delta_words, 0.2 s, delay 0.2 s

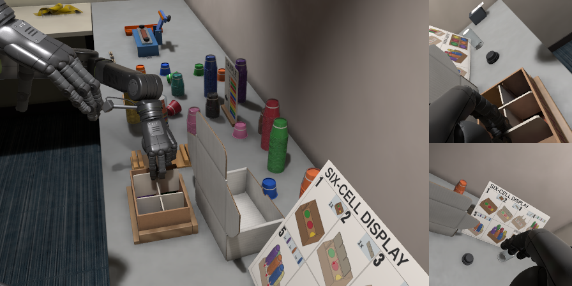R -240 306 591, 0 100 0, 100 0 -4, 96, tips 15 -12 123, 21 106 124, 4 106 125, -13 107 122, -28 104 102. L -147 650 878, 2 100 -6, -37 7 93, 0, tips 15 -40 124, 24 -52 126, 6 -55 125, -10 -43 56, -22 -41 51. Base. Camera 745, 0 54 84, 100 0 0

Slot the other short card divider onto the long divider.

R right 0 L down 7 away 1 tipaway 0 open 1t502491497i498506498m500504498r500500500l501501501 B500500500
